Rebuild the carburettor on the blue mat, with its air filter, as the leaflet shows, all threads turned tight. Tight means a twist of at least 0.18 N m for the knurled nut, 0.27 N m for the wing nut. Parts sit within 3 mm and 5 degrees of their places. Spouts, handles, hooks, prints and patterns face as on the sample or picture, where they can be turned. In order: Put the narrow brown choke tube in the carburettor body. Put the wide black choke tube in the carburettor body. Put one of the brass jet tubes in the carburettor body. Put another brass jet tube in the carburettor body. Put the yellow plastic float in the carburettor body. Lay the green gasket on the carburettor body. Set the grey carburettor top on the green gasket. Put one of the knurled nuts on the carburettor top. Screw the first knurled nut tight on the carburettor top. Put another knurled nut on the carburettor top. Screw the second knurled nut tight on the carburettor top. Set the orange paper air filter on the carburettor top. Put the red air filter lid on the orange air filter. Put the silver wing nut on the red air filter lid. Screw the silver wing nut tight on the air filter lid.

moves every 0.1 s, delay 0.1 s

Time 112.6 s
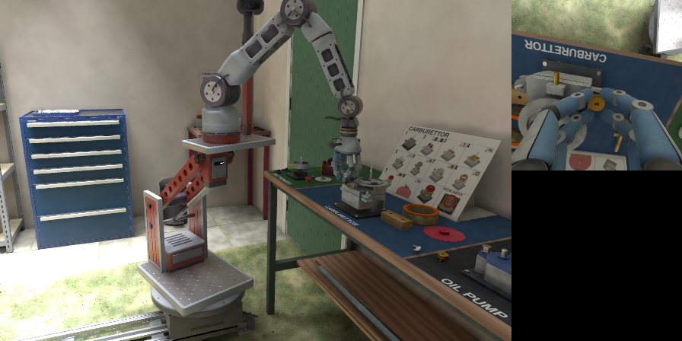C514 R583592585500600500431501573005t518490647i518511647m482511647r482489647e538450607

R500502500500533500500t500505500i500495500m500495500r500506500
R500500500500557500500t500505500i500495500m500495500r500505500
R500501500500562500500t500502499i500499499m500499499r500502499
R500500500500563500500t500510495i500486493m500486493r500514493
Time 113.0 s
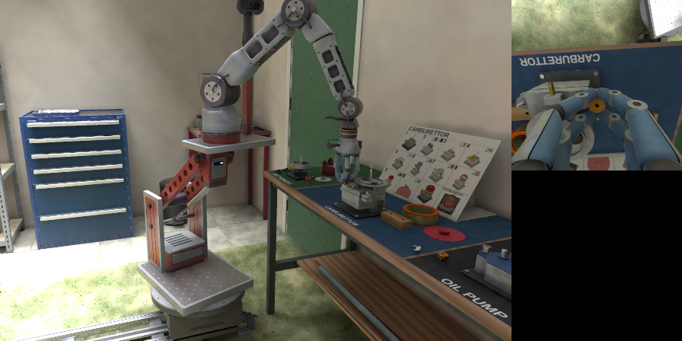C514 R583592585500600500488501599000t518493647i518507647m482508647r482494647e538450607

R500500500500562500500t500519490i500475486m500475486r500525486
R500500500500562500500t500524486i500468480m500468480r500532479
R500500500500562500500m500469481r500531480
R500500500500563500500t500522487
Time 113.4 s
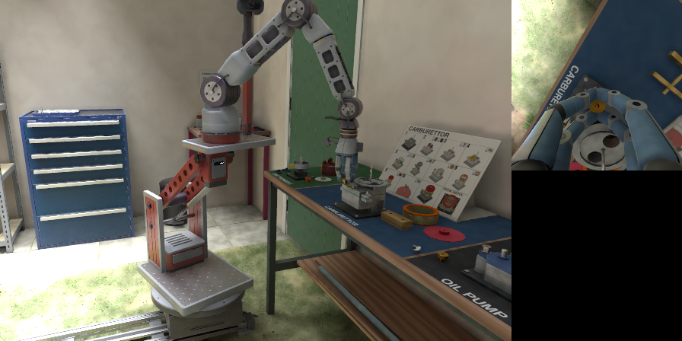C514 R583592585500600499570500571000t518495646i518505646m482506646r482496646e538450607

R500500500500563500500
R500500500500562499500
R500500500500562499500
R500499500500562500500
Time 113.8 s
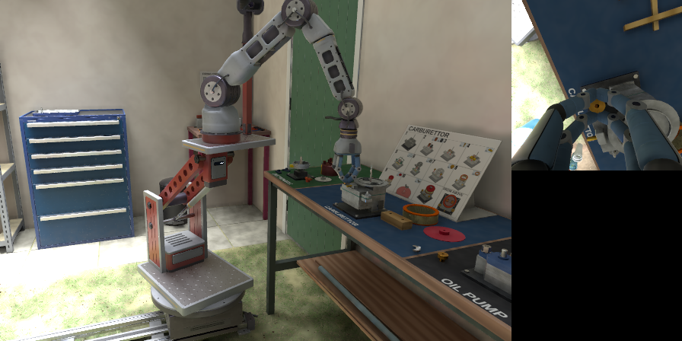C514 R583593585501600499599499489000t519495646i518505646m482506646r482496646e538450607

R500500500500562500500
R500500500500563500500
R500500500500563500500
R500500500500562500500
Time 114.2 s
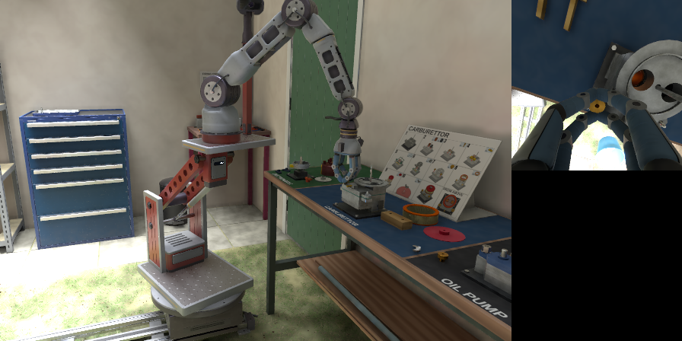C514 R583593585500600500553500415000t519495646i518505646m482506646r482496646e538450607

R500499500500562499500
R500500500500562499500
R500500500500562500500
R500500500500563500500
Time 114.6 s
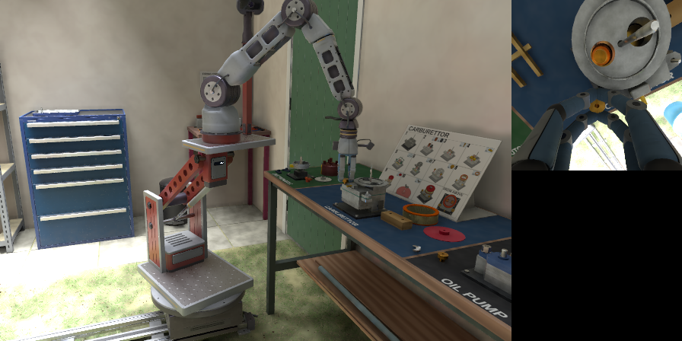C514 R583593585500600500467500406000t519495646i518505646m482506646r482496646e538450607

R500500500500563500500
R500499500500562500500
R500500500500562500500i500470481m500471481
R500500500500562500500t500515492i500478488m500479488r500522487
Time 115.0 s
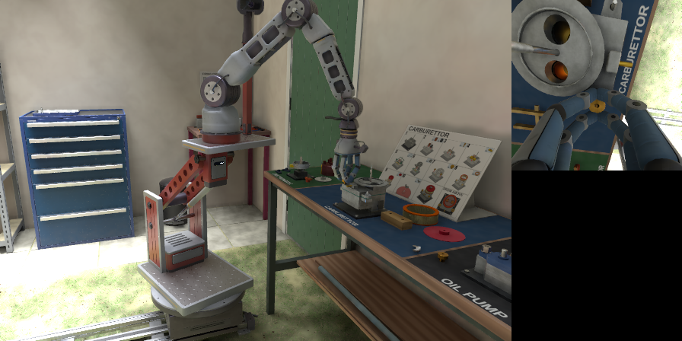C514 R583593585500600500406500467000t519495646i518505646m482506646r482496646e538450607

R500500500500558500500t500501497i500495496m500495496r500504496
R500499500500538500500t500491500i500508500m500507500r500491500
R500500500500515500500t500491501i500509501m500508501r500490501
hold
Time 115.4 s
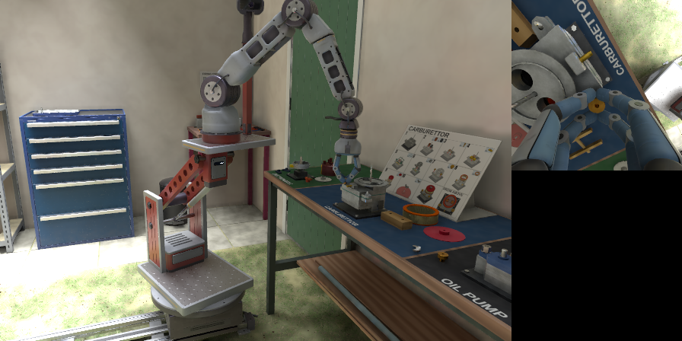C514 R583593585500600500403500522006t519488646i518510645m482510645r482490646e538450607

R500500500i500505501
R500499500500496500500
R500496500500475500500i500501500
R500493500500452500500
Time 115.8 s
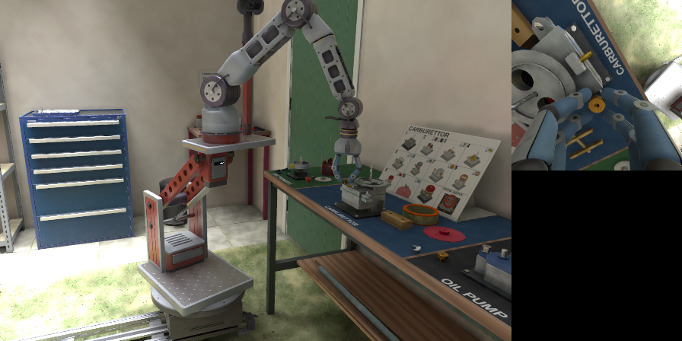C514 R583592585500600500400500509013t519485647i518515647m482514646r482486647e538450607

R500494500500440500500
R500498500500438500500
R500500500500438500500
R500500500500438500500
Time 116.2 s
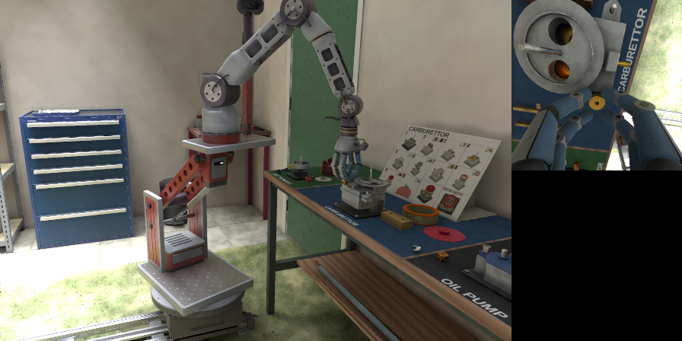C514 R583591585500600500430500429013t519486647i518515646m482514646r482486647e537449607

R500500500500438500500
R500500500500438500500
R500500500500438500500
R500500500500437500500
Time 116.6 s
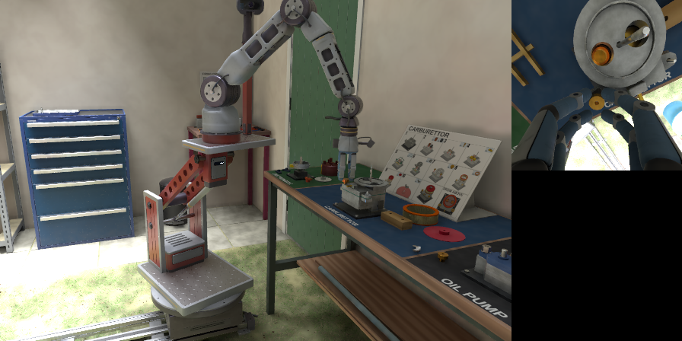C514 R583591585500600500511500401013t519485647i518515646m482514646r482485647e537449607

R500500500500437500500
R500500500500438500500
R500500499500438500500
R500500499500438500500
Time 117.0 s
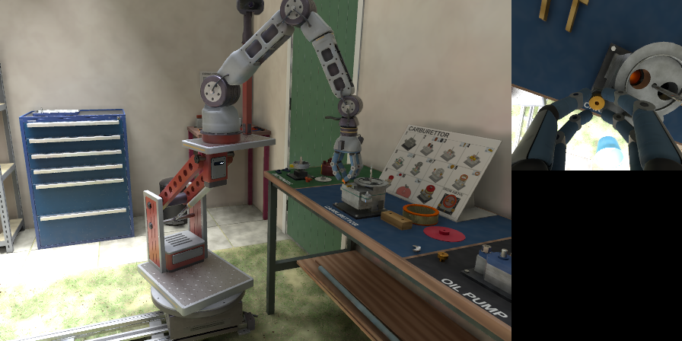C514 R583591585500600500585499447013t519485647i518515647m482514646r482485647e537449607

R500500500500438500500
R500500501500438500500
R500500500500438500500
R501500500500437500500
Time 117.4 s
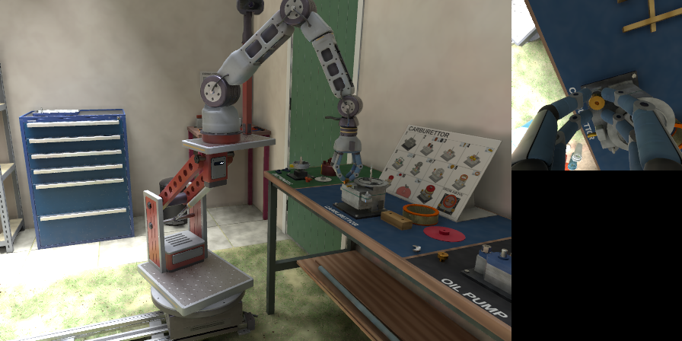C514 R583591585501600500594499533013t519485647i518515647m482514646r482485647e537449607

R501500500500437500500
R500500500500438500500
R500500500499438500500
R500500500499438500500
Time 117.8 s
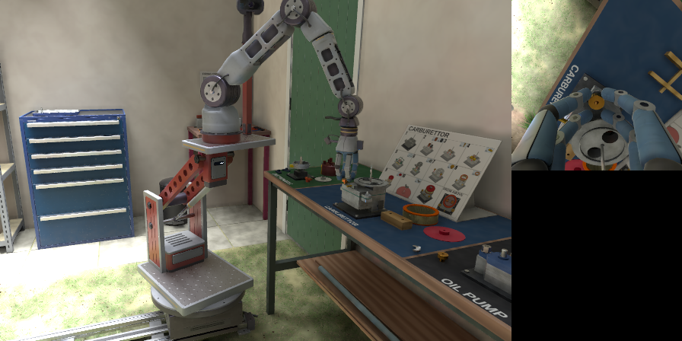C514 R583591585501600500532500595013t519485647i518515646m482514646r482485647e537449607

R500499501500438500500
R500500500500438501500t500503500i500499500m500499500r500502500
R500504500500437500500t500506500i500495500m500495500r500505500
R500507500500446500500t500506500r500505500
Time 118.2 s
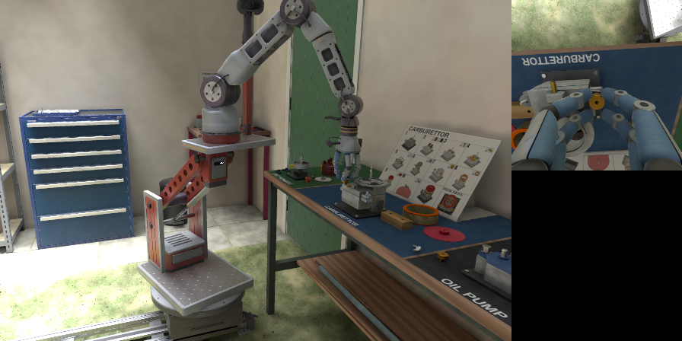C514 R583591585500600500446500584009t519488647i518514647m482513647r482487647e537449607

R499505500500488500500t500506500i500495500m500495500r500506500
R500502500500533500500t500505500i500495500m500495500r500506500
R500501500500557500500i500495500m500495500r500505500
R500501500500562500500t500502499i500497500m500499500r500502500
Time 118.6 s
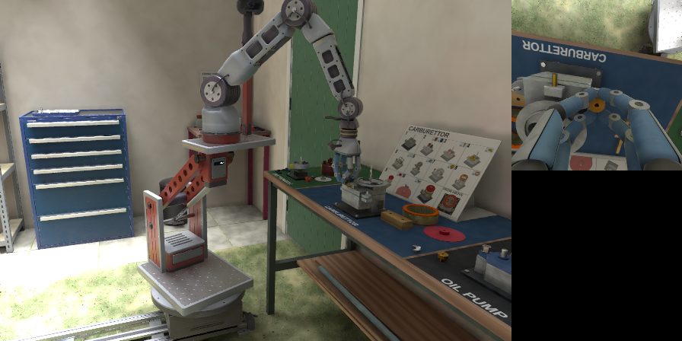C514 R583592585500600500467500594000t519494648i518508647m482508647r482493647e538450607

R500500500500562500500t500515492i500481490m500480490r500519490
R500500500500562500500t500526484i500467478m500466477r500534477
R500500500500562500500t500534475i500456463m500455462r500544462
R500500500500563500500i500457464m500457463
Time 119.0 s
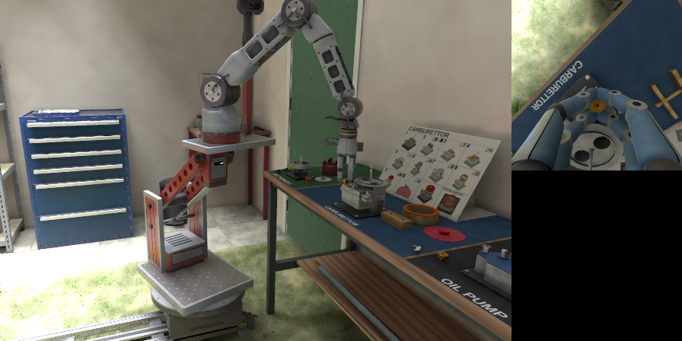C514 R583593585500600500553500585000t519497646i518506646m482504645r482497645e538450607

R500500500500563500500m500458464r500541464
R500499500500562500500m500458465
R500499500500562500500t499532477
R500500500500562500500t499527482i500463473m500463473r500536473
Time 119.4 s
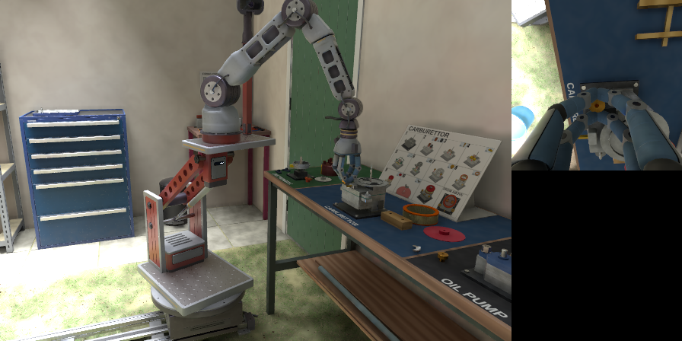C514 R583593585500600500599500512000t519497646i518506646m482505646r482497645e538450607

R500500500500563500500t499523485i500467478m500468478r500532478
R499500500500563500500t499524485i500467477m500465476r500534476
R499500500500562499500t499523485m500466476r500533476
R500500500500562499500t499523486i500469479m500467478r500530479
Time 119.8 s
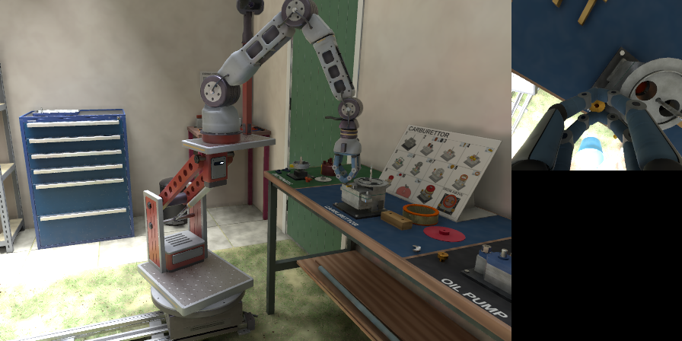C514 R583593585501600499571499430000t519497646i518505645m482505646r482499645e538450607

R499500501500563500500t499524484i500467477m500465475r500531477
R500500500500563500500t499524485i500469478m500465476r500531478
R500500500500562500500t499523485i500469479m500466477r500528480
R500500500500562500500t499525484i500467477m500464474r500530478
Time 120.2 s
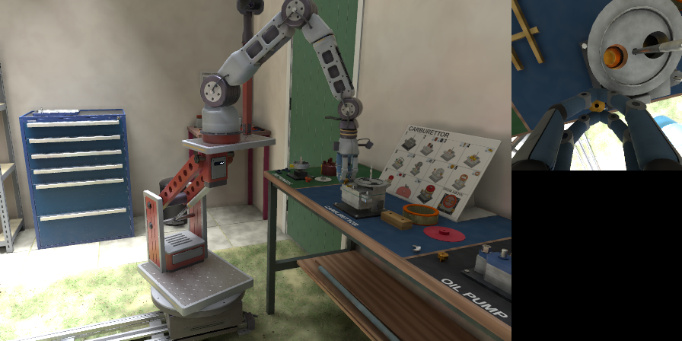C514 R583593585500600499489499401000t519497646i518503645m482507647r482500644e538450607

R500500501500563500500t499528481i500465473m500459469r500533474
R500500500500563500500t499525484i500468478m500462474r500529479
R500500500500563500500t499528481i500465474m500458469r500533475
R500500500500563500500t499532477i500462469m500455463r500535470
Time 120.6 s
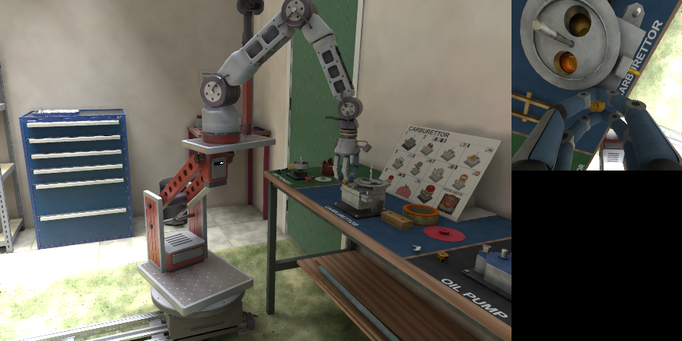C514 R583593585500600500416500446000t519496647i518502644m482509648r482502643e538450607

R502500500500563499500t499532476i500462469m500453461r500535470
R502500500500559499500t499534475i500463469m500451460r500535469
R502500500500538500500r500533470
R501500500500516500500
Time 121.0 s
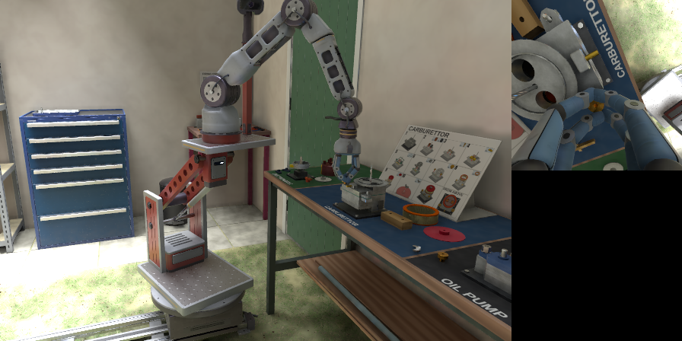C514 R583592585500600500402500519000t519494647i518500643m482512648r482504642e538450607

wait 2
Ri500464470r500533471
Rt499526483i500473481m500460473r500523482
Rt500507494i500495496m500483490r500500497
Rt500493499i500513503m500502498r500483504
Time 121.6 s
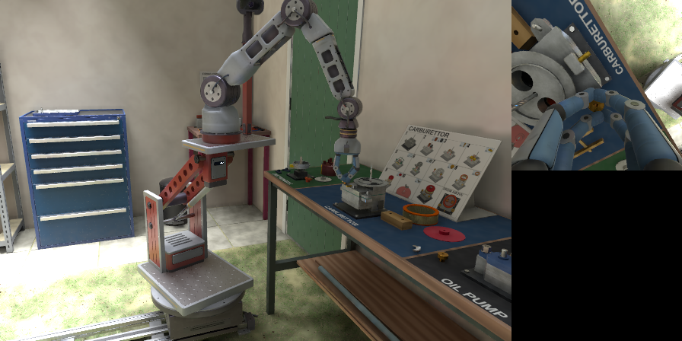C514 R583592585501600500403501523000t519492647i518501643m482511648r482502642e538450607

Rt500492500i500515504m500505499r500482505
Rr500483505
Ri500509502r500484504
Rt500499500i500503501r500495501
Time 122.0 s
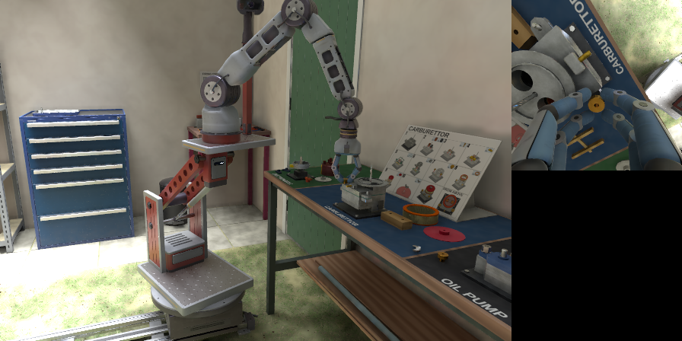C514 R583593585501600500403501523015t519484647i518515647m482515647r482484646e538450607

R500498500i500501500
R500491500r500501500
R500483500r500501500
R500486500
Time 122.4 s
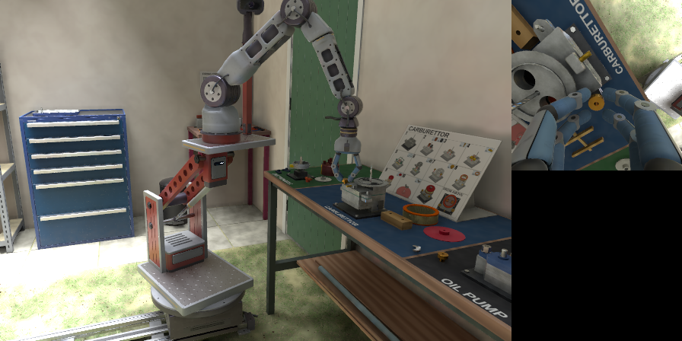C514 R583589585501600500403501522016t519484647i518516647m482516647r482483647e536448608

hold
hold
R502497484500496498500t500499500i500501500m500502500r500499500
R504494467501493495500t500495500i500505500m500505500r500496500
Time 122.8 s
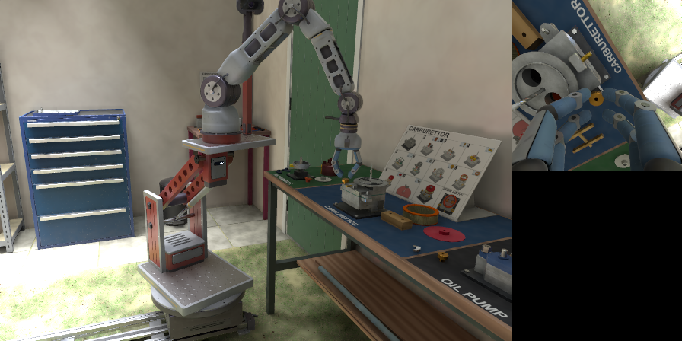C514 R583587583502600500402502520016t519484647i518516647m482516647r482484647e535447607

R507494454501490492500t500492500i500508500m500508500r500492500
R510497449500488491500t500491500i500510500m500510500r500491500
R513501446499485490500i500507500r500493500
R515504446498482489500
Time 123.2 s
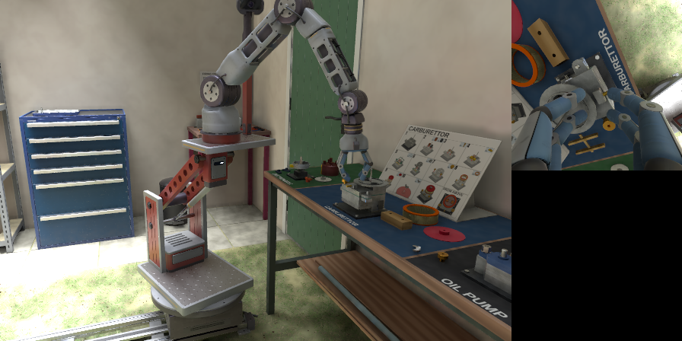C514 R588586563514599502401514503035t519474647i518526647m482526647r482475647e531450595

R518507447496481489500
R519510448494481489500
R520511450493481490500
R520511450491481490500
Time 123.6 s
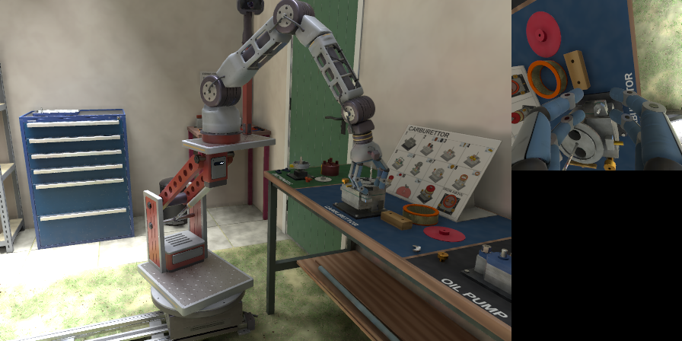C514 R597589541528596501407527475038t519474647i518527647m482527647r482473647e531460583

R521512450490481489500
R520512449488481489500
R521512449487481490500
R521511450485482490500
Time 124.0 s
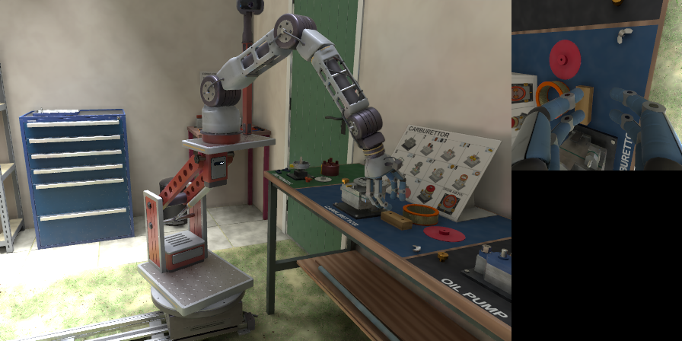C514 R606594520542591497423534447038t519474647i518527647m482527647r482473647e531473572

R521511450483482490500
R520511450482482490500
R521511450480482491500
R521511450478482491500
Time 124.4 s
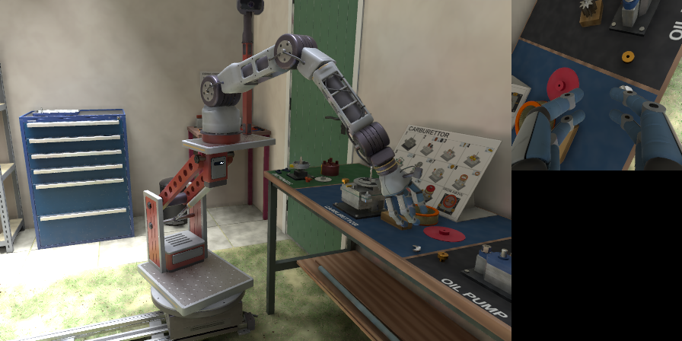C514 R615598498556582488444526421038t519474647i518527647m482527647r482473647e531490563

R521510452477483492500
R520510454477485492500
R517507464480489494500
R511505475485493496500
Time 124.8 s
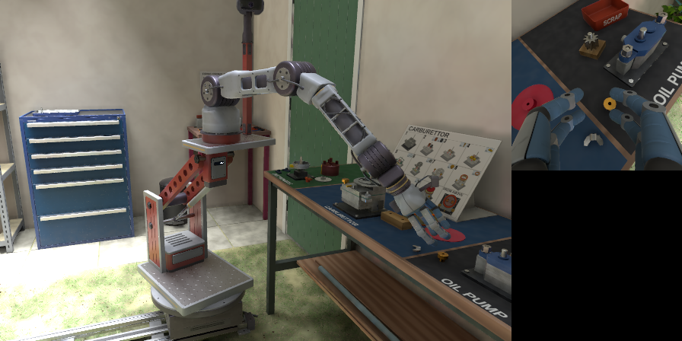C514 R624601480568570478465504407038t519474647i518527647m482527647r482473647e531510558

R506501488492496497500
hold
hold
hold
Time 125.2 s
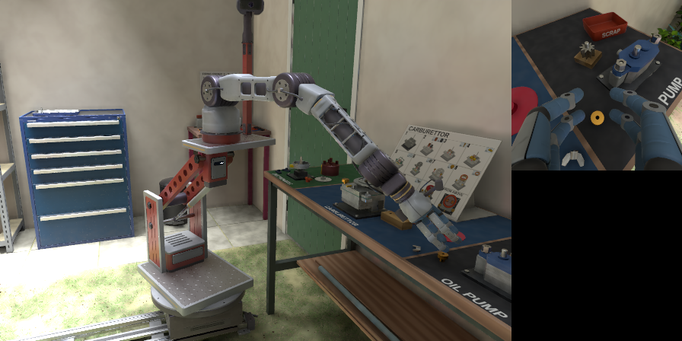C514 R625601477570567475468499405038t519474647i518527647m482527647r482473647e530514557

hold
hold
R500509499
R500517499
R500520499
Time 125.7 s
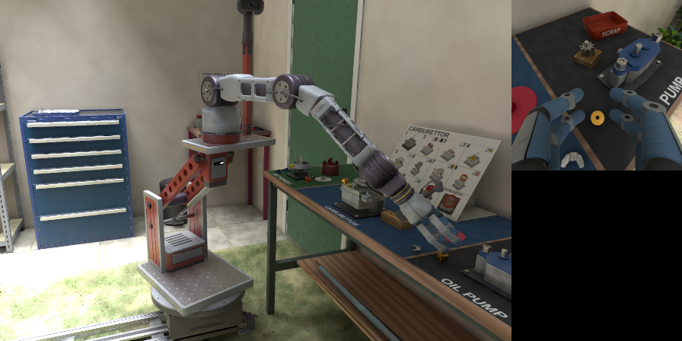C514 R625605477570567476468499405038t519474647i518527647m482527647r482473647e530518557

R500514500
R500509500
hold
hold
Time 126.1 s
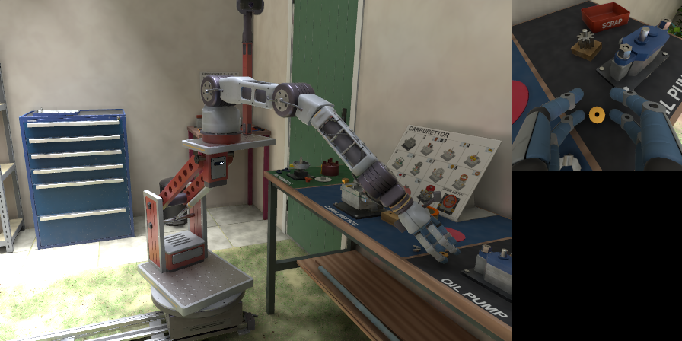C514 R625609477570567475468499405038t519474647i518527647m482527647r482473647e530522557

Rt500503500i500498500m500497500r500502500
Rt500506500i500495500m500494500r500505500
Rt500506500i500495500r500505500
Rt500506500i500495500m500494500r500505500
Ri500495500m500495500r500505500
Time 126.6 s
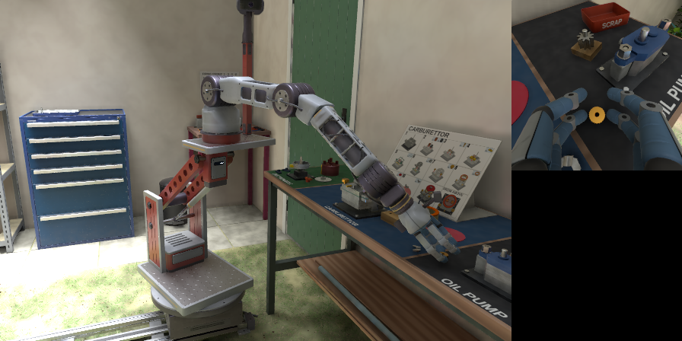C514 R625609477570567475468499405026t519480647i518522647m482521647r482478647e530522557

Rt500502499i500498499m500497499r500502499
R500499500t500506498i500493498m500492497r500508498
R500494500t499500500i500498500m500497499r500503500
R500489500r500504500
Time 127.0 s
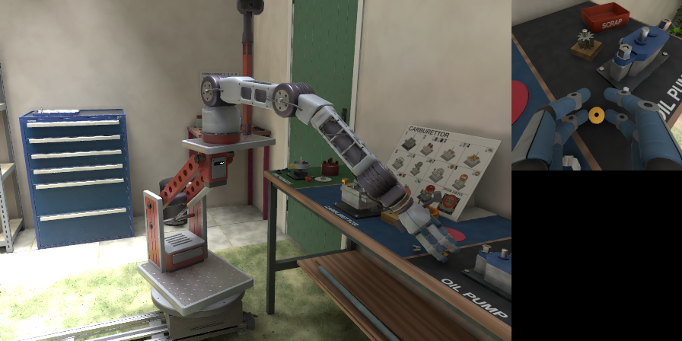C514 R625608477570567475468499405016t519485646i518517646m482519646r482480647e530521557

R500487500
R500488500t500499500m500497500r500505499
hold
R500498500m500496499r500505499
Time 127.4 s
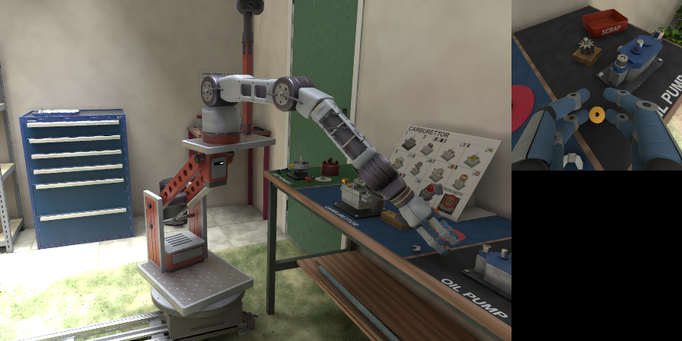C514 R625604477570567475468499405019t518482646i518518646m482520647r482481647e530517557

Rm500495499
Rr500505499
Rm500494498
R499499502r500506498
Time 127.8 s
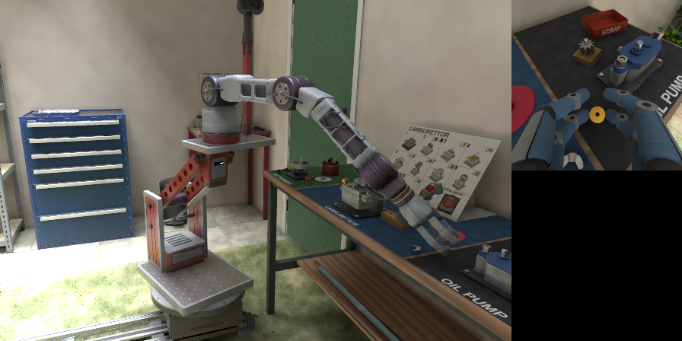C514 R625604477570567475468499405019t518482646i518518646m482520647r482481647e530517557

R495496516m500493498
R490492531500499500500
R485488543500492500500m500493498
R481488547500485501500r500507498
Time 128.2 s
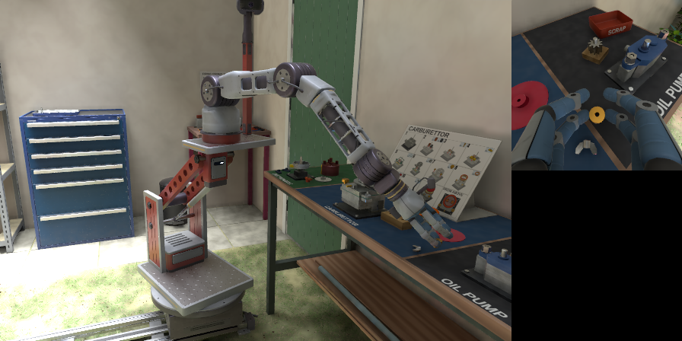C514 R622601488572566478472499404019t518482646i518518646m482519647r482481647e530501559

R481486549500481501500r500507497
R482485550500481500500m500492497
R482486550501482500500r500507497
R481486551501483500500
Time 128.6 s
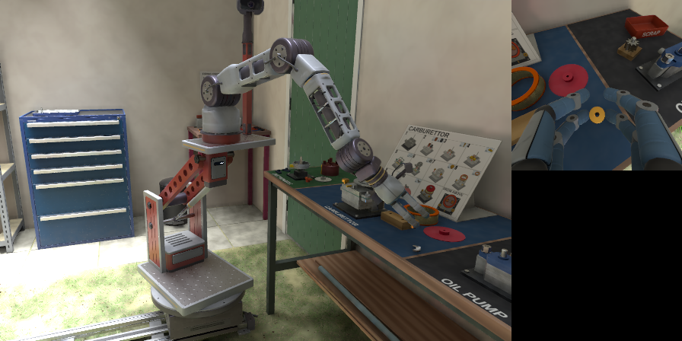C514 R614595508575566496497498400019t518482646i518518646m482519647r482481647e527485562

R482486551501483501500r500508497
R482485551501482501500m500492497
R483486550501482500500r500509497
R482487550501482500500
